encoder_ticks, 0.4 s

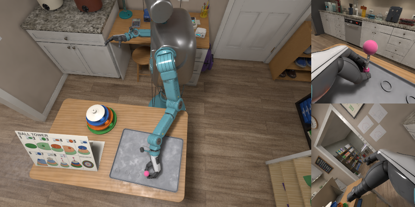R joints -12 27 -2 127 71 -22 46, 428 -157 236, 34 94 0, 94 -34 3, 96, tips 15 -12 123, 21 106 124, 4 106 125. L joints -10 15 60 90 -13 -46 101, 185 760 29, 58 47 -67, 63 -77 0, 11, tips 16 -32 124, 21 -58 125, 5 -58 125. Torso joints 389. Base. Camera 100 835 1075, 1 -48 -88, -100 4 -4
1914,2354,2029,3494,2860,1801,2572,96,15,-12,123,21,106,124,4,106,125,1930,2214,2733,3077,1901,1526,3197,11,16,-32,124,21,-58,125,5,-58,125,389,0,0,2048

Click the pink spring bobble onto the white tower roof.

1914,2354,2029,3495,2858,1800,2573,96,15,-12,123,21,106,124,4,106,125,1916,2211,2724,3211,1939,1414,3159,0,17,-52,117,20,-45,120,5,-50,122,389,0,0,2048
